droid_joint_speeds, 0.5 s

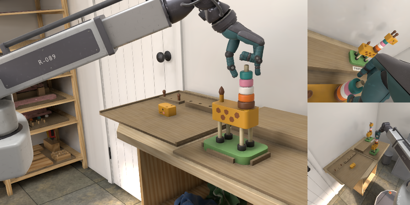R joints 23 108 129 2 -71 -4, 691 -255 249, 0 0 -100, 94 -34 0, 24, tips 15 16 122, 15 77 123, 7 33 78, -8 29 71, -18 30 63. Torso joints 623. Base. Camera 102 -1016 447, 37 89 -27, 91 -40 -6

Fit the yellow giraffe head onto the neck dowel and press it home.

[0.00, 0.09, 0.018, 0.00, -0.09, 0.00, 0.74, 0.000, 0.002, 0.000, 0.000, 0.000, 0.000, -0.001, 0.004, 0.013, -0.001, 0.002, 0.007, -0.001, 0.003, 0.010, 0.000, 0.000, 0.000, 0.000]
